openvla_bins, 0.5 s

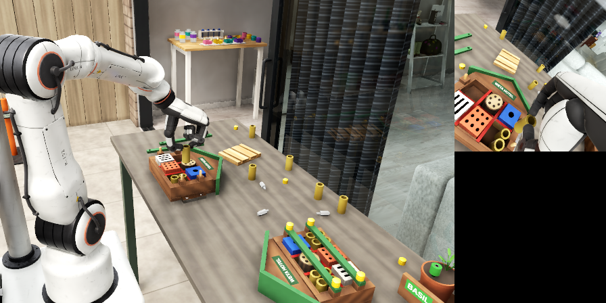R -126 -4 1267, -4 90 44, 85 -20 49, 9, tips 24 45 154, 25 85 157, 9 64 89, -15 61 80, -31 59 73. Base. Camera 720, 4 -90 -44

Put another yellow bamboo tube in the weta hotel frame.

89 149 151 127 140 135 0 128 129 127 128 128 128 128 128 128 128 128 128 128 128 128 128 128 128
